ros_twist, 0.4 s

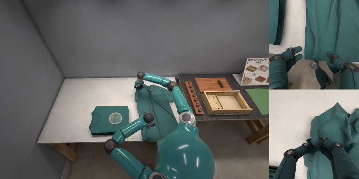R 636 -439 98, 16 -9 -98, -72 -69 -5, 0, tips 0 -6 143, 12 7 144, -12 7 144. L 327 -104 135, 10 -18 -98, -75 -66 5, 66, tips 0 43 146, 12 -41 147, -12 -40 146. Base. Camera 117 369 1201, 37 -53 -76, -82 -57 -1

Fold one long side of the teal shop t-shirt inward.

right_twist: {linear: {x: -0.083, y: -0.063, z: -0.018}, angular: {x: 0.08, y: 0.07, z: -0.11}}
right_gripper: {position: 0.000}
right_thumb: {thumb_x: 0.000, thumb_y: 0.000, thumb_z: 0.000}
right_index: {index_x: 0.000, index_y: 0.000, index_z: 0.000}
right_middle: {middle_x: 0.000, middle_y: 0.000, middle_z: 0.000}
left_twist: {linear: {x: 0.000, y: 0.000, z: 0.000}, angular: {x: 0.00, y: 0.00, z: 0.00}}
left_gripper: {position: 0.066}
left_thumb: {thumb_x: 0.000, thumb_y: 0.000, thumb_z: 0.000}
left_index: {index_x: 0.000, index_y: 0.000, index_z: 0.000}
left_middle: {middle_x: 0.000, middle_y: 0.000, middle_z: 0.000}
cmd_vel: {linear: {x: 0.000, y: 0.000}, angular: {z: 0.000}}
